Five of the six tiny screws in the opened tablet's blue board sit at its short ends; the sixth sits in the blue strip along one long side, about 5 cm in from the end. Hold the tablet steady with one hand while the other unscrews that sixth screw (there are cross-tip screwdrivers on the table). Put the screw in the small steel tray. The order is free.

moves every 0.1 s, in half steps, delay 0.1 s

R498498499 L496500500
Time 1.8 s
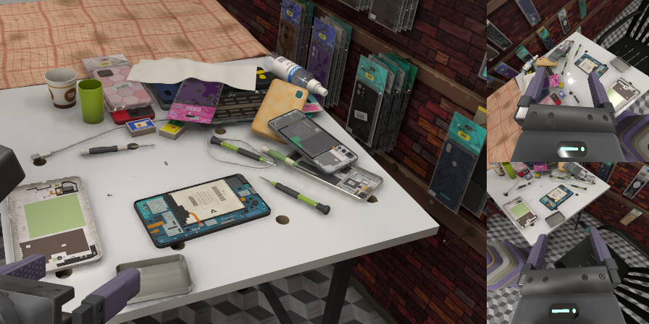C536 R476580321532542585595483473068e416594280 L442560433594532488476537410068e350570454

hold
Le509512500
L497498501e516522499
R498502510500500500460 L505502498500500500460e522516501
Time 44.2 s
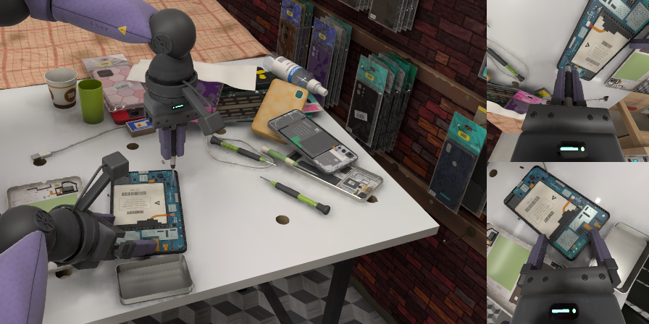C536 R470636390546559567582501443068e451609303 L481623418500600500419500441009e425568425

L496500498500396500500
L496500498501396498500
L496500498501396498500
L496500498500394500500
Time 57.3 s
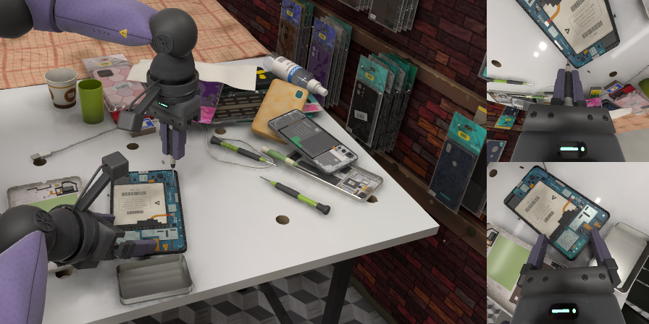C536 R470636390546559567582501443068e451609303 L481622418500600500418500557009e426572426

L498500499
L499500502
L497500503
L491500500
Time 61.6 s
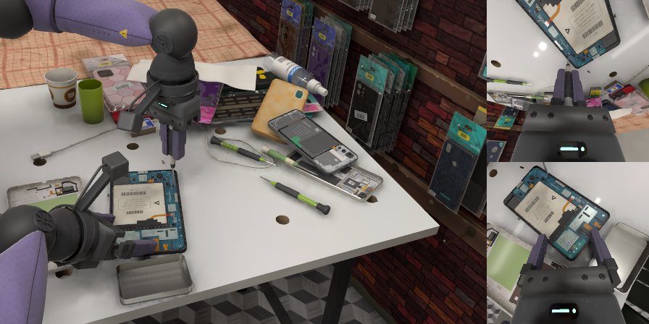C536 R470636390546559567582501443068e451609303 L481623418500600500418500557009e426572426

hold
L497500503
L495500502
L491500500
L494500499
L498500499
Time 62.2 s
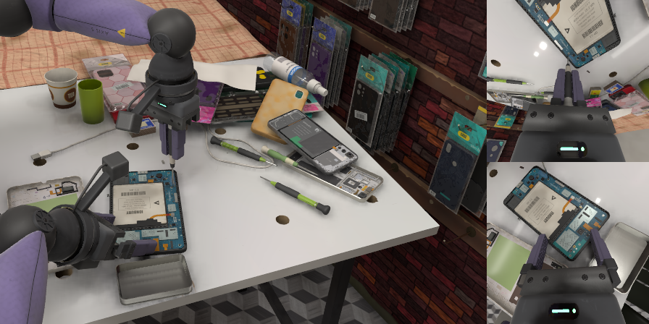C536 R470636390546559567582501443068e451609303 L481623419501600500417500556009e425572427

L496500500
L493498501
L494498499
L495500496
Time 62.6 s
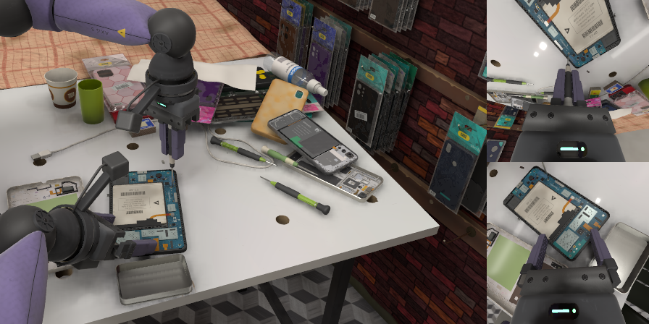C536 R470636390546559567582501443068e451609303 L481622419500600500417500556009e425572427

L497500497
L497498501
hold
hold
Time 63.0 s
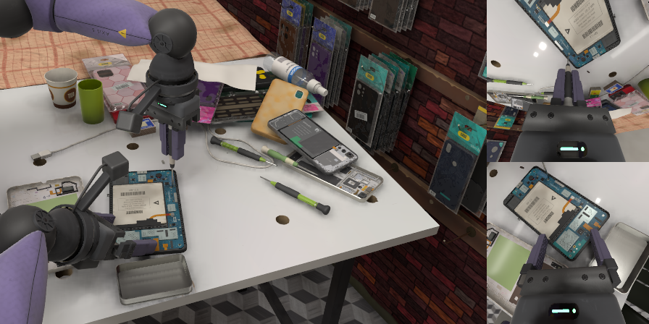C536 R470636390546559567582501443068e451609303 L481622419500600500417500556009e425572426

L496500500
hold
L496500500500492500500
L496500500500456500500
L496502500500416500500
L496502500500398500500
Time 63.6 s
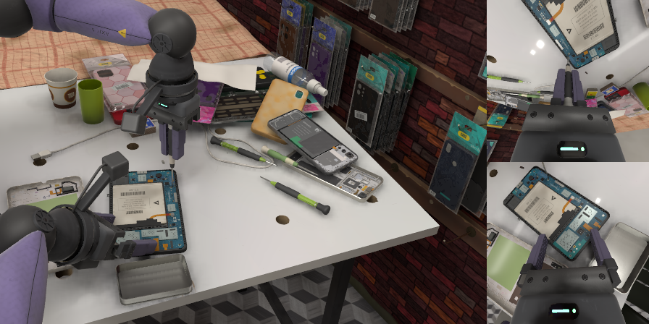C536 R470636390546559567582501443068e451609303 L481623419500600500410500544009e425572426

L494502499500396500500
R499514497 L494502499500396500500
L494502499500396500500
L496502500500394500500
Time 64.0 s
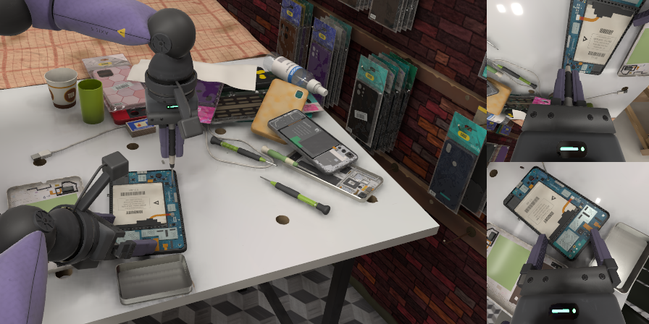C536 R470636390546558567582501443068e451609303 L481623419500600500405500468009e425572427

L496502500500394500500e503494493
L496502498500394500500
L496502498500394500500
L496502498500394500500
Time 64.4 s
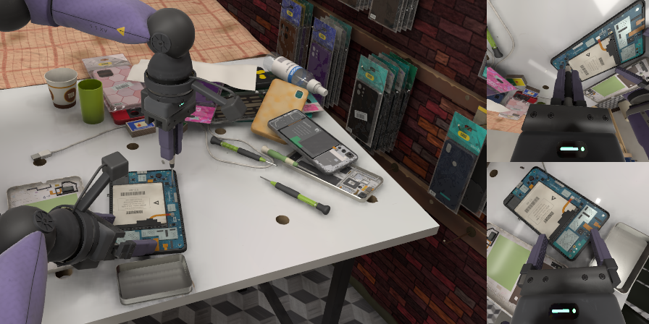C536 R470636390546558567582501443068e451609302 L481623419500600500458500409009e425570426

L496502498500394500500
L496502498500396500500
L496502498500396500500
L496502498500394500500
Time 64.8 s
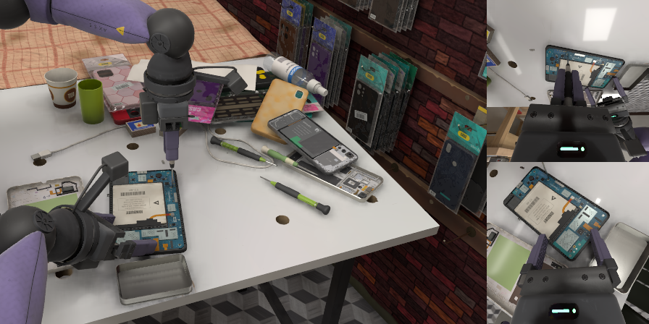C536 R470636390546558567582501443068e451609302 L481623418500600500536500407009e425569426

L496502498502394501500
L496502498500396500500
L498502499500394500500
L498502499499394502500
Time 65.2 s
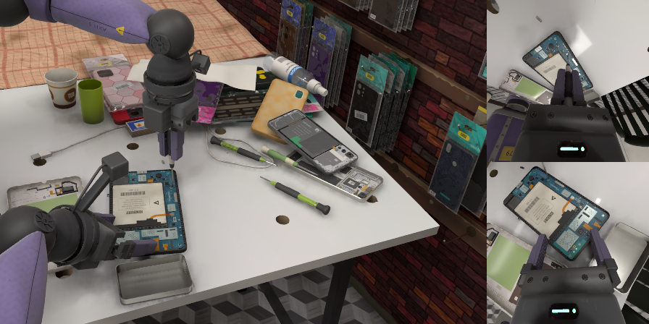C536 R470636390546558567582501443068e451609302 L481623418501600500592499461009e425568426

L498502499500396500500
L498502499500396500500e504496491
L498502499500394500500
L497502501500394500500
